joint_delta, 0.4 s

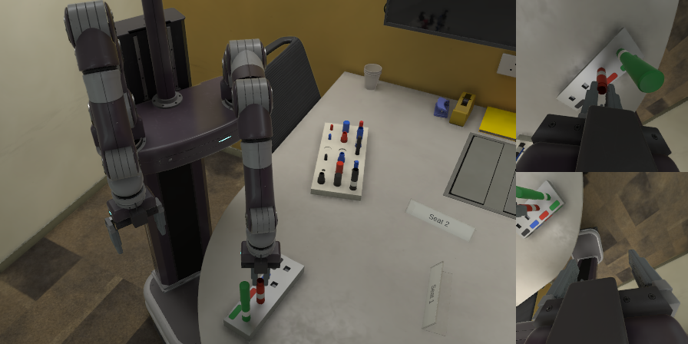R joints 15 4 27 118 0 30 -15, 341 -264 318, 0 0 -100, 0 -100 0, 94. L joints -26 54 29 67 3 31 -8, 468 -20 125, -1 -2 -100, -53 -84 2, 18. Torso joints 810. Base. Camera 1148 -443 1184, -64 40 -65, 54 84 -1

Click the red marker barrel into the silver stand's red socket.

R500503498496500504501500 L499528498482501494499482 T499 B500500500
